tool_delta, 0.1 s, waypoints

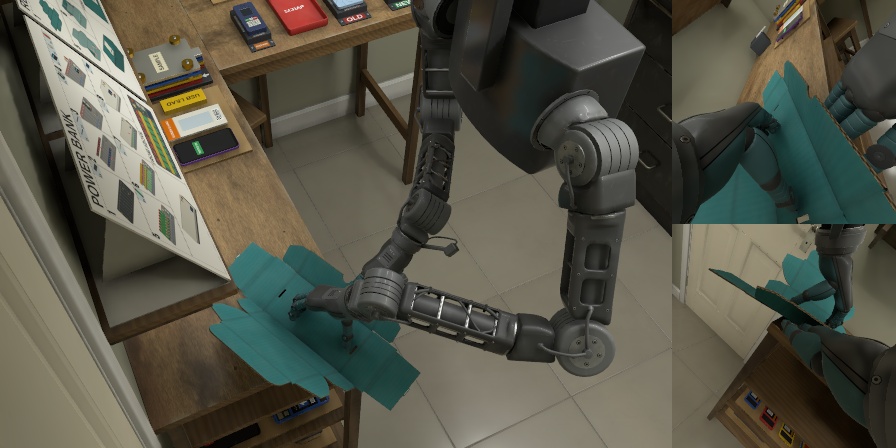R 96 1329 807, -10 99 -8, -77 -12 -63, 26, tips 55 104 74, 26 138 101, 4 150 106, -17 142 101. L -17 1287 724, -11 98 -13, 81 2 -59, 96, tips 4 12 121, 16 -108 123, 3 -108 125, -12 -108 121. Base. Camera 2110, 0 80 60, 100 0 0

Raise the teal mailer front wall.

R489460471485500499511t500500500i502508488m502513482r500501498 L511502512499503502495t527498501i508506503m501502500 B500500500
